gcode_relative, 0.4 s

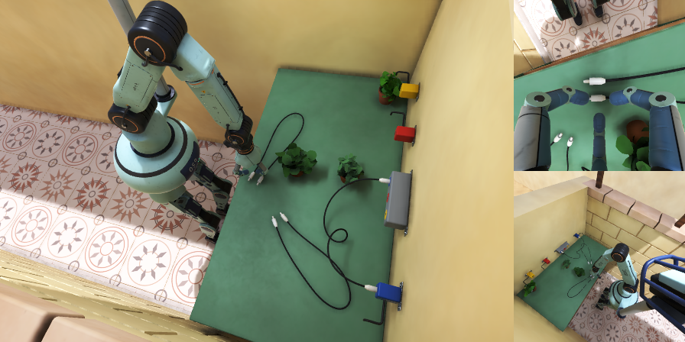R 346 7 57, 2 -1 -100, 74 67 1, 32, tips 0 -25 133, 21 12 132, -21 12 132. Base. Camera 654 -472 1043, -26 42 -87, 95 28 -15

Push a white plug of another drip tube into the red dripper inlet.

G91 G1 X4.9 Y-3.8 Z-9.1 A0.0 B0.0 C0.5 S37.1
M100 (thumb) 0.0 -3.3 -1.1
M100 (index) 2.5 2.7 -0.1
M100 (middle) -3.1 2.4 0.0
